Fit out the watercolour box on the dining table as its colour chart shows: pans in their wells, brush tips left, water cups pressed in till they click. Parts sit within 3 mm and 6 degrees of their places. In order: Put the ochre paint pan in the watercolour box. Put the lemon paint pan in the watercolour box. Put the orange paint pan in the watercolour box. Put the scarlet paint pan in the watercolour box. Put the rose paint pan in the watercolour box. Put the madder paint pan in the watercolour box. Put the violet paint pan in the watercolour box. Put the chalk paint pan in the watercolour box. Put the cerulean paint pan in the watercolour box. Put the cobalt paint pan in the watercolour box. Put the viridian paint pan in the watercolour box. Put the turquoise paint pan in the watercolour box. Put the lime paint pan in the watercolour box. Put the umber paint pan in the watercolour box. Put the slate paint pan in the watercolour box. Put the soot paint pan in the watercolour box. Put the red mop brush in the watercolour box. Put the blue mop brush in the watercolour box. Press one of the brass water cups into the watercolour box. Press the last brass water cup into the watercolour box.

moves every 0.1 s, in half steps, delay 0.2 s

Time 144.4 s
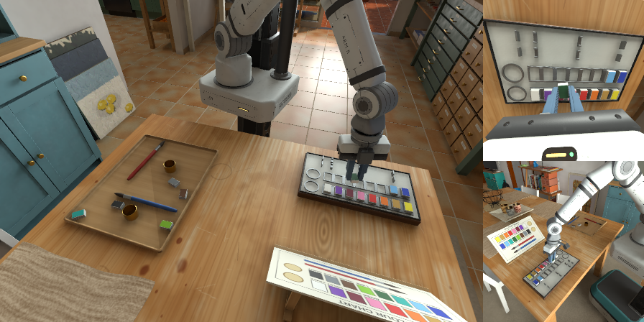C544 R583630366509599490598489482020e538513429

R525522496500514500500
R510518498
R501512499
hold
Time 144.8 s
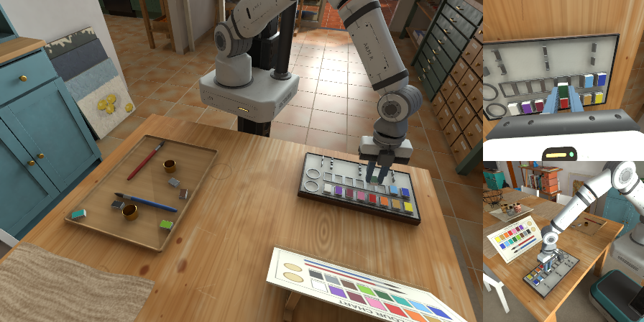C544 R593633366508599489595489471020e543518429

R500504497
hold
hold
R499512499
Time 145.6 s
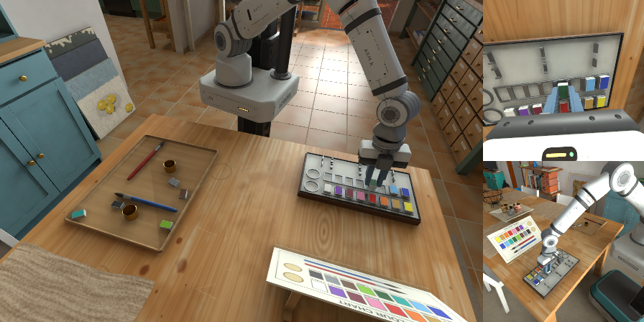C544 R593636366508599489595489471020e543520428

R496506504503500500500
R499506501510500506500
R500508500516500512500
R501510499515500513500
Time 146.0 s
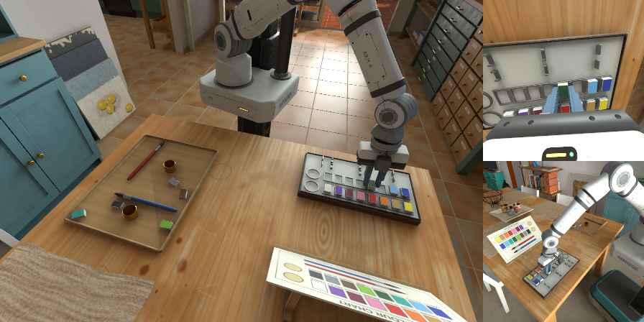C544 R593637367507599492595491470020e544521427

R501508499510500509500
hold
hold
hold
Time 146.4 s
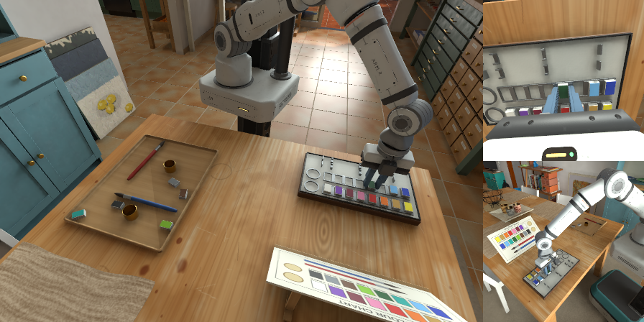C544 R593638366500600500595500470020e546526425

R500504497500500500519
hold
hold
hold
hold
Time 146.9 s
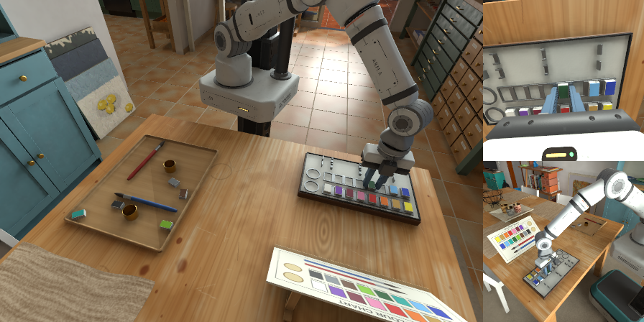C544 R593638366500600500595500470032e546526425

hold
R501498499
R501490499
R496478499
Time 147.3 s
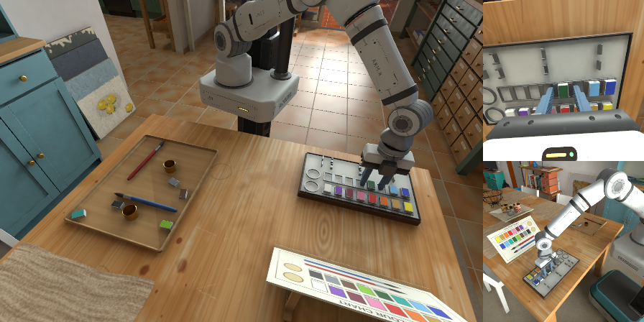C544 R593638366500600500595500470039e546525425

R487470497503498500500
R467472495501494499500
R441488491500490500500
R417498488500490500500
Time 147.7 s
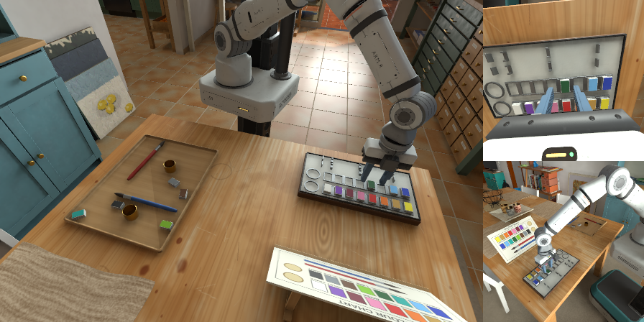C544 R590632366500600500596500472039e543521426

R400504486500490500500
R392504487500490500500
R390502488500488503500
R392502487500488503500
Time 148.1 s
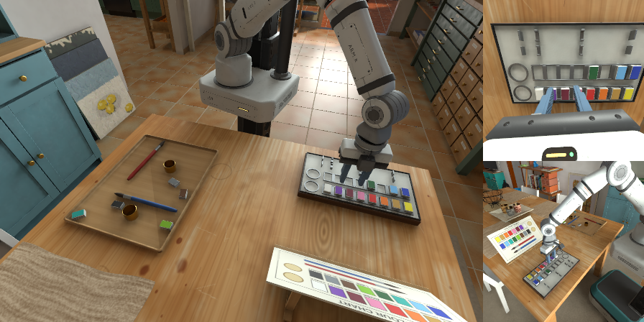C544 R570631364501600500598499479039e532514425

R390504485500490500500
R389504487500490500500
R389504487501490501500
R392502487501490501500
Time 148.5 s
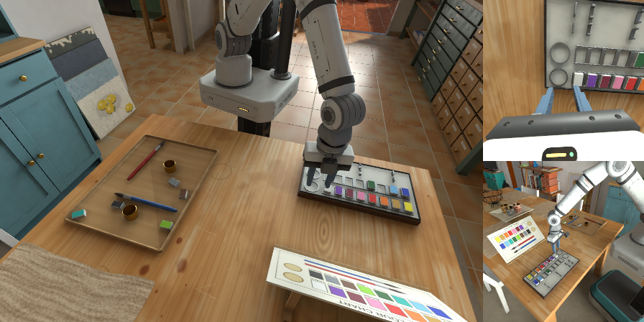C544 R546631361501600500599499488039e520509423

R390502485499490501500
R389504487499490501500
R390504485501490501500
R390504485501490501500
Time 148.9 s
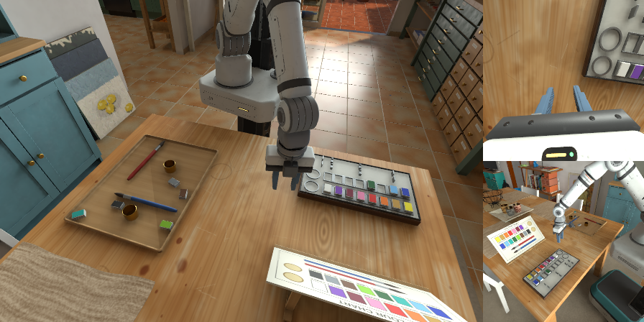C544 R522631359500600500600500495039e507507422

R390504485499490501500
R392502487499490501500
R392502487500490500500
R390504485501488501500
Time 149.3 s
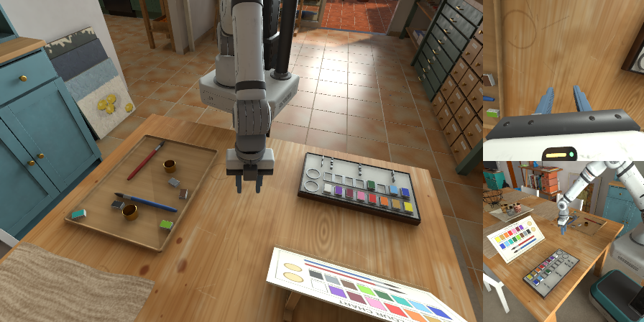C544 R498631356500600500600500503039e495507420

R389504487500488503500
R390504488499490501500
R392504487500490500500
R390504485501490501500
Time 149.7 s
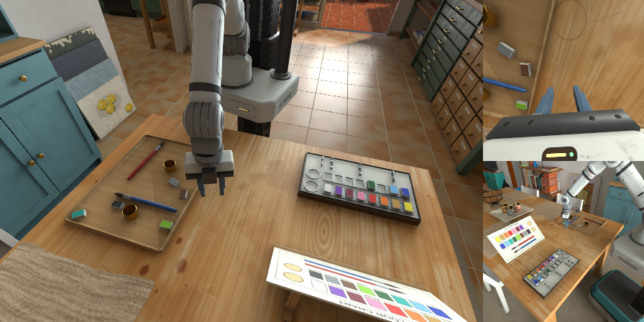C544 R474631353500600500599500512039e483508419

R390504485501490501500
R390502488500490500500
R390504488499490501500
R390504485499490501500
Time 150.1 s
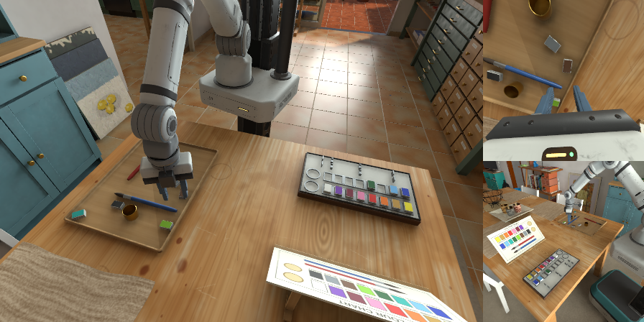C544 R450631351501600501598499519039e470513418

R390504485500490500500
R390504485500490500500
R392504487500490503500
R392502487500490503500
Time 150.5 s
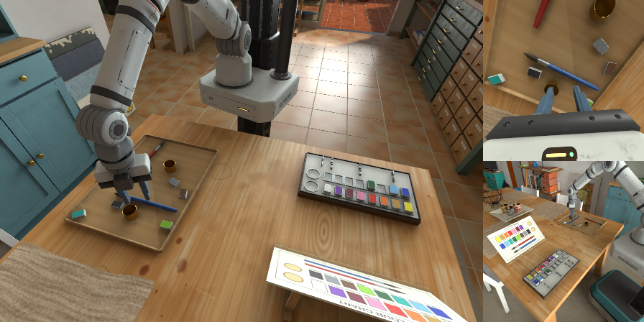C544 R427631348501600500596499527039e458520416

R390502488500490500500
R396508488500490500500
R404512487499488501500
R426520490499490501500
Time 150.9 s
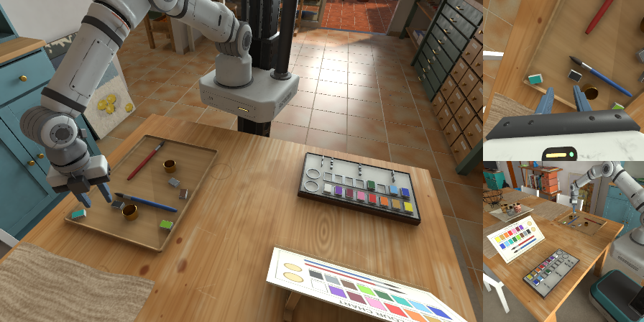C544 R403631345501600500594499534039e446530415

R453532493500492500500
R478534494501494501500
R493524496500496503500
R499514499
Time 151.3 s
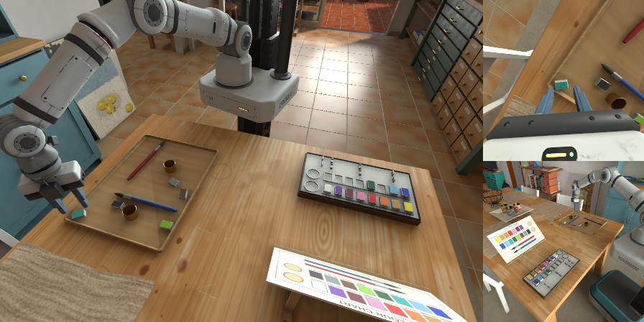C544 R392636344501600501591499541039e440541414

hold
hold
hold
hold
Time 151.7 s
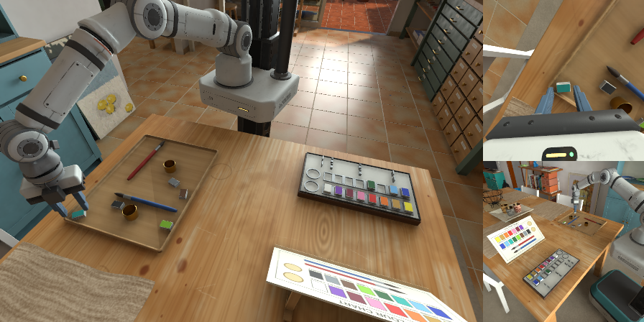C544 R392638344500600500591500541039e439541413

R500510497
R500516497
R501518499
R501516499500502500500
R501512499
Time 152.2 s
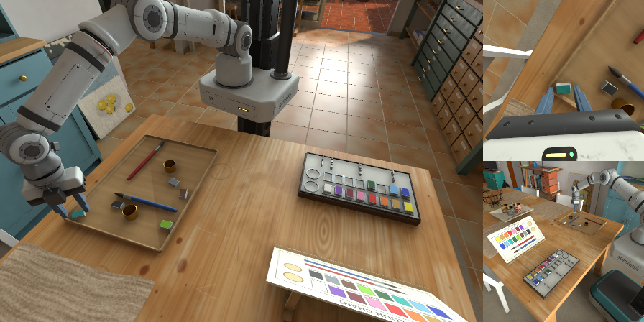C544 R392640344500600500591500541039e439542413

R499510499
hold
hold
hold
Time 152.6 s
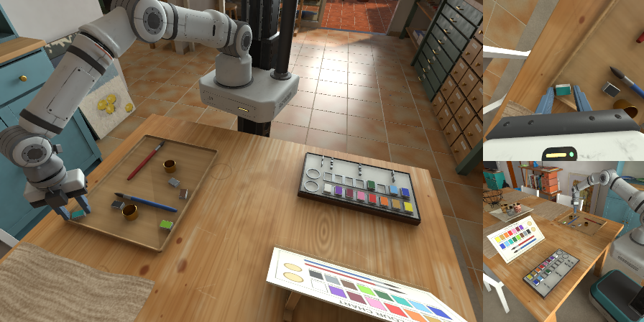C544 R392641344500600500592500540039e439543413

R501502499
R506502500
R514502505
R522502509
R520502507
R514504502
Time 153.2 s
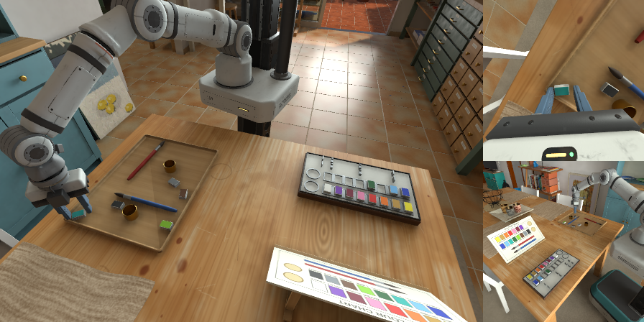C544 R394641345500600500592500540039e440540413

hold
hold
R499506499
R499508499
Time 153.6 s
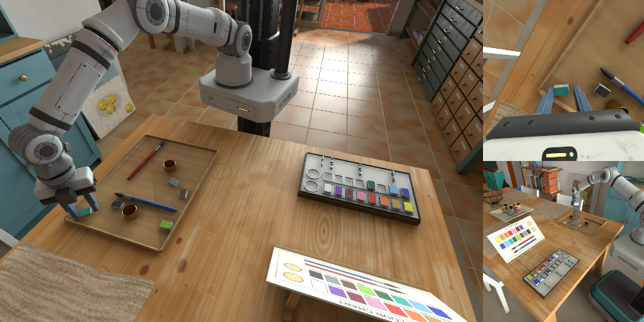C544 R396641346500600500592500540039e441539413

hold
R501506499
hold
hold
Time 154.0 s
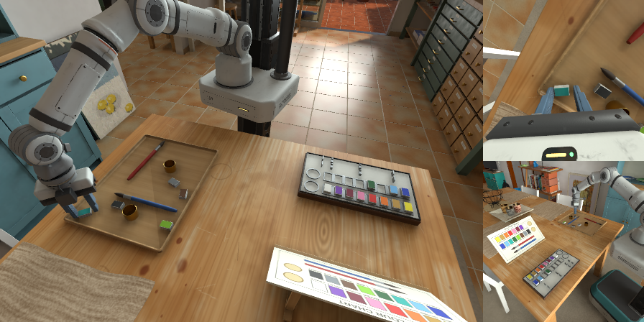C544 R396642346500600500592500540039e441539413

hold
R499504499500500500489
hold
hold
hold
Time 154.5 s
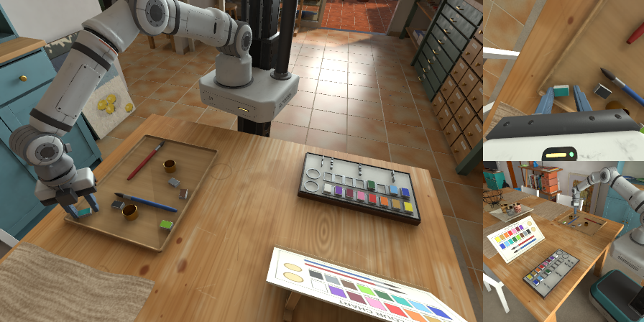C544 R396642346500600500592500540032e441539413

R501498499
R501488499
R504472498500498500500
R513456498501496499500
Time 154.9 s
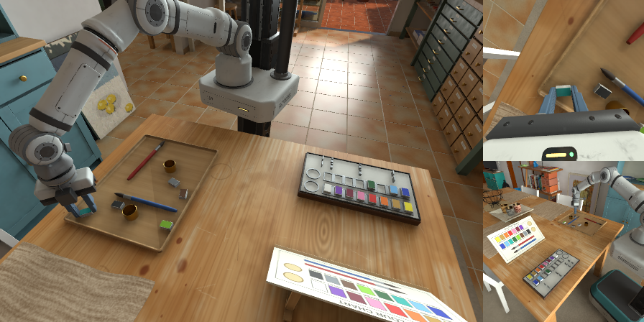C544 R396641346500600500592500540030e441538414

R534454501501492499500
R561462503500490500500
R585478506500488500500
R601492507500488500500
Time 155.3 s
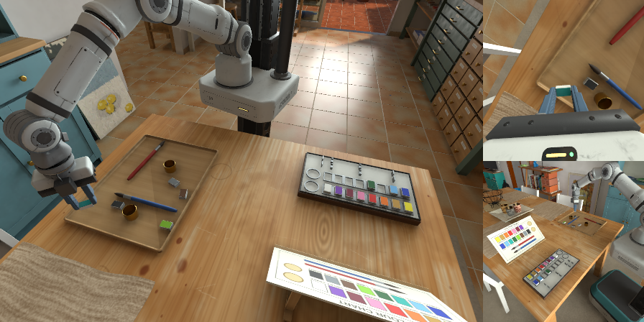C544 R403631346500600500589500545030e446529416

R608502508500488500500
R611504508497488500500
R611502508497488500500
R609502506499488499500
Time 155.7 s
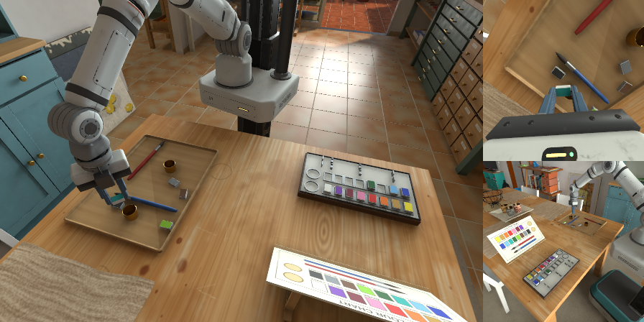C544 R426630348500600499585501553030e458518418

R609504506499488499500
R611504508499488499500
R611502508499488499500
R612502506499488499500
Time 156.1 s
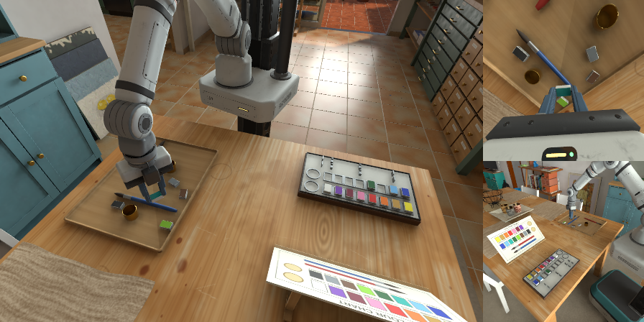C544 R450630351500600497580502561030e470511419

R611504508499488499500
R611504508499488499500
R609504506499488499500
R611504505499488499500
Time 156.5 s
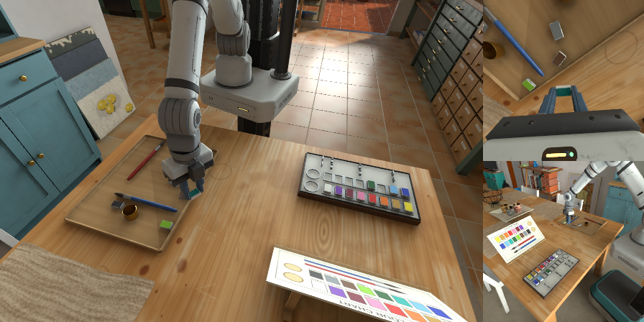C544 R474630353500600495574503567030e483507421

R612504506497488497500
R612504509497488497500
R611502508496488499500
R611502508497486500500
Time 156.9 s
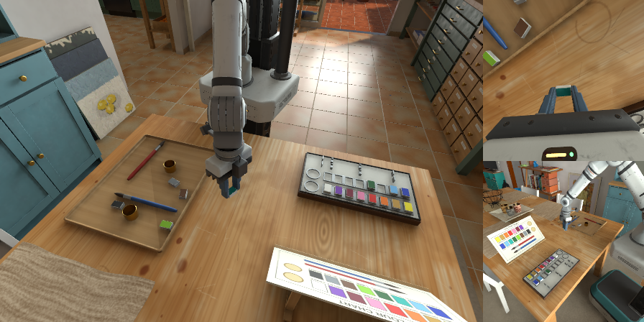C544 R498630355502600493567504574030e495505422

R611504508499486499500
R609504506497488497500
R609504506497488497500
R611502508497488497500
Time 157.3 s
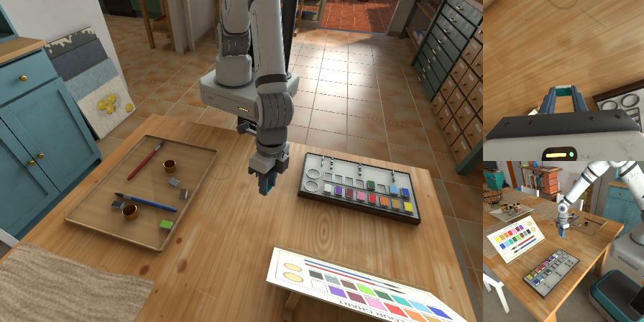C544 R522630357503600491560506580030e507505424

R612502506499488499500
R612502506499488499500
R611504508498488496500
R611504508498488496500
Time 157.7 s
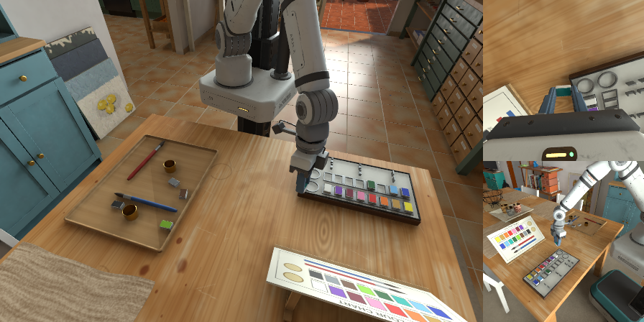C544 R547630359504599490553507585030e519507426

R611504508499488499500
R612504509499488499500
R611502508499488499500
R611502508499486499500
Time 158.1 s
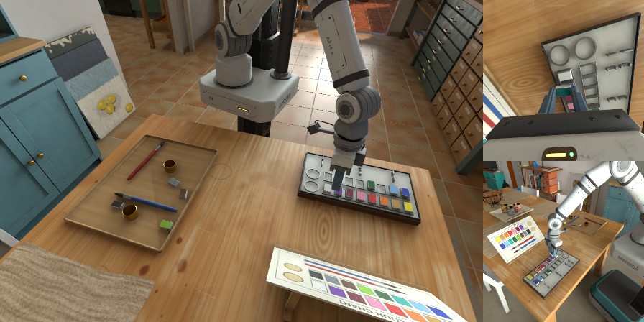C544 R571630361506599489545507589030e531511427

R607504506499486499500
R598506507500488497500
R575512505500490497500
R548518503500490500500
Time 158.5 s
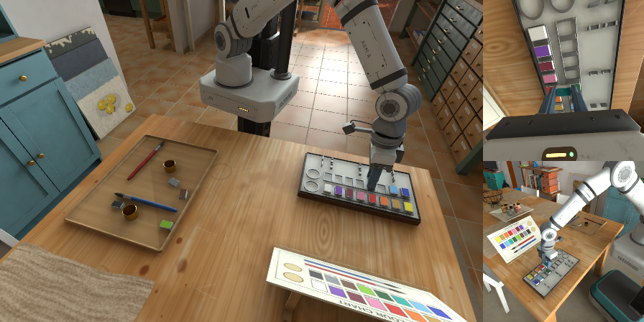C544 R594630363508599489536508593030e542518428

R524520500500492500500
R508518499
R503512497
hold
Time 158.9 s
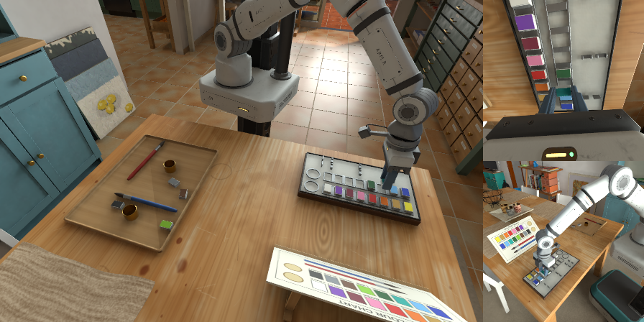C544 R601633364508599489531508595030e546522428

hold
R499502499
hold
hold
R500512497
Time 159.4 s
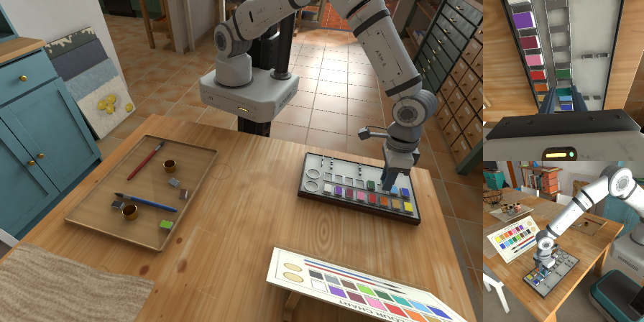C544 R601633364509599489531508595030e546522427

R499520499500498497500
R499520499
R499514499
R497510503501500501500
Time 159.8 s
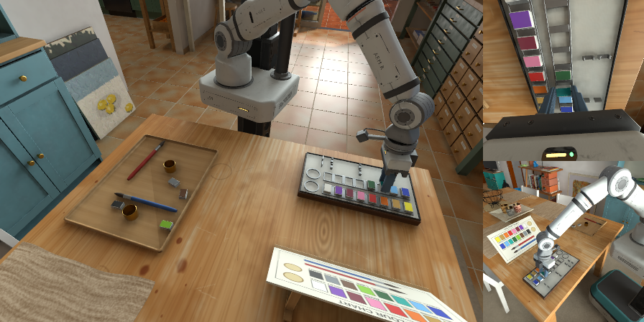C544 R600636364510599489530508595030e546523427

R496508504503500503500
R497506503509500508500
R500508500515500513500
R500508497516500512500
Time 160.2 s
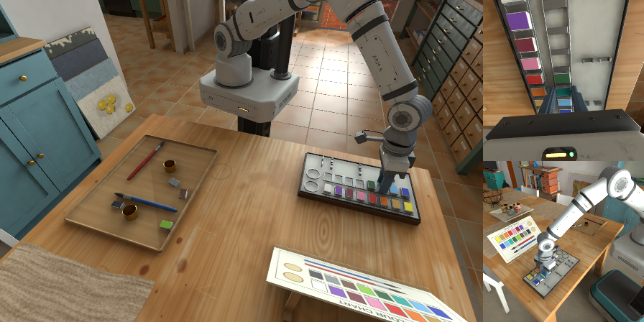C544 R600637364507599492530506595030e547525426

R500508497512500508500
hold
R500504500501500501500
hold
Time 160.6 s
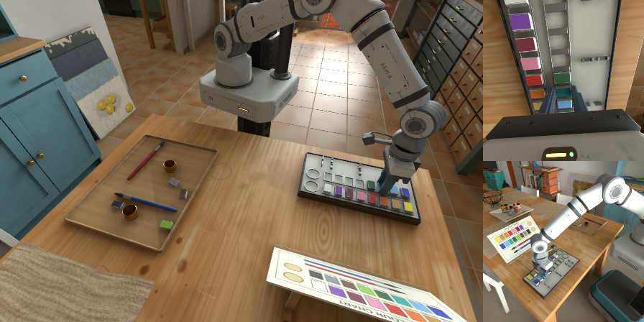C544 R600638364501600500530500595030e549530424

hold
R500504497500500500509
hold
hold
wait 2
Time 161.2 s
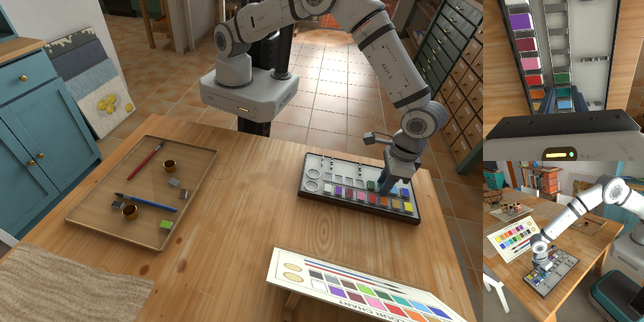C544 R600638364501600500530500595039e549530424

R501494499
R499484499
R493472496501506501500
R483470495501512501500
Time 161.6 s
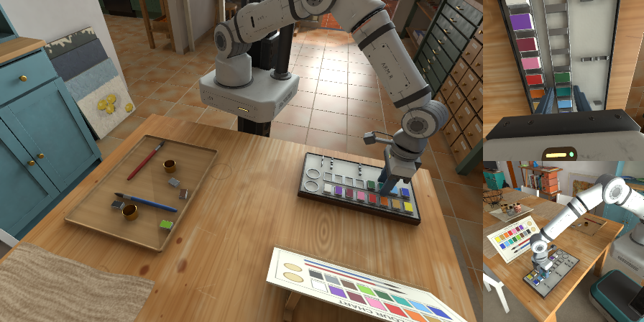C544 R600636364501600500530500595039e549529424

R460480491500520500500
R437494487500526500500
R415502481500528500500
R401504479500528500500
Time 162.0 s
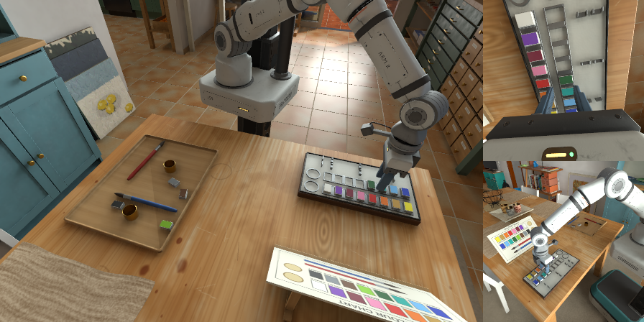C544 R592631363500600500543500590039e544523424

R391502478500528500500
R391502478500528500500
R391504478501526501500
R391504478501526501500
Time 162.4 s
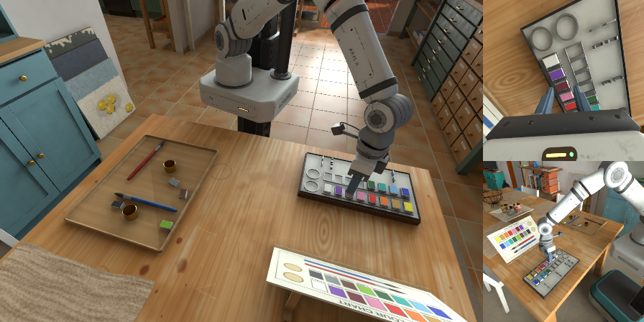C544 R569631358501600500561500579039e532517422

R391504478500528500500
R393504479500528500500
R394502478501528501500
R392504477501528501500
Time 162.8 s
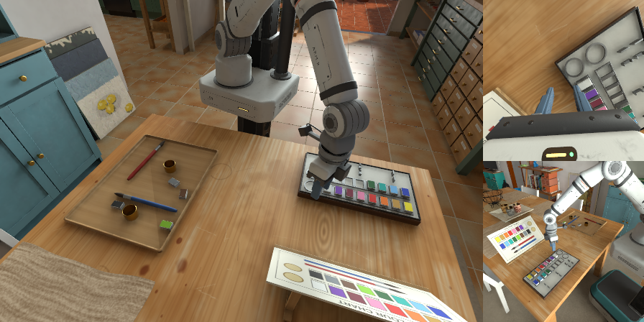C544 R546631354501600500576499565039e520513420

R391504478499528501500
R391502478499528501500
R391502478501526501500
R391504478501526501500
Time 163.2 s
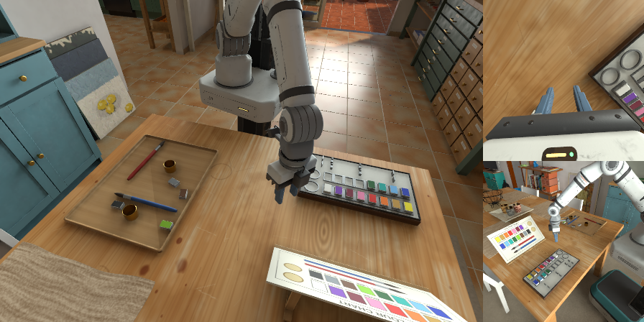C544 R523631350501600500588500548039e508511417

R391504478500528500500
R393504479500528500500
R391504478501528501500
R392504477500528503500
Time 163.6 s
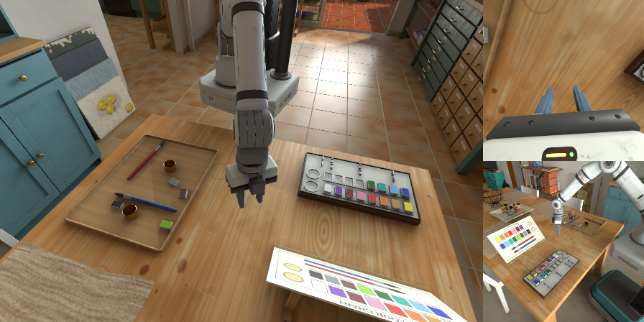C544 R499631345501600500596499528039e495512415

R392504477499528501500
R393502479500528500500
R393504479500526500500
R395506479500526500500
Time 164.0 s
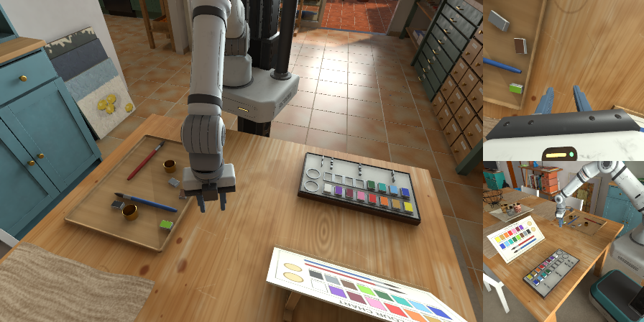C544 R475631341501600500600499508039e483515413

R405508480501528501500
R421514483500528503500
R447526488499526501500
R470536492500522500500
